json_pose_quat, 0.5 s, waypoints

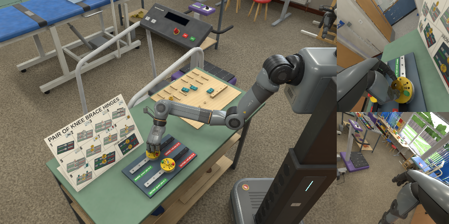R 473 -153 475, -1 -1 -100, 94 -34 0, 96, tips 17 -13 122, 29 106 123, 6 107 125, -18 107 121. L 1 744 86, -1 0 -100, 95 -31 -1, 12, tips 16 -26 123, 25 -64 125, 6 -44 73, -13 -40 65. Base. Camera -823 680 1142, 72 -1 -70, -1 -100 0
{"right": {"position": [0.473, -0.153, 0.475], "rotation": [0.002, 0.820, 0.573, -0.004], "gripper": 0.096, "thumb": [0.017, -0.013, 0.122], "index": [0.029, 0.106, 0.123], "middle": [0.006, 0.107, 0.125], "ring": [-0.018, 0.107, 0.121]}, "left": {"position": [0.001, 0.744, 0.086], "rotation": [0.002, -0.810, -0.587, 0.004], "gripper": 0.012, "thumb": [0.016, -0.026, 0.123], "index": [0.025, -0.064, 0.125], "middle": [0.006, -0.044, 0.073], "ring": [-0.013, -0.040, 0.065]}, "base": [0.000, 0.000, 0.000]}

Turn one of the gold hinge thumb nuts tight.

{"right": {"position": [0.472, -0.154, 0.475]}, "left": {"position": [0.000, 0.748, 0.083], "rotation": [-0.002, -0.999, -0.050, 0.002], "gripper": 0.000, "thumb": [0.019, -0.045, 0.118], "index": [0.024, -0.047, 0.119], "middle": [0.006, -0.044, 0.067], "ring": [-0.013, -0.040, 0.059]}}
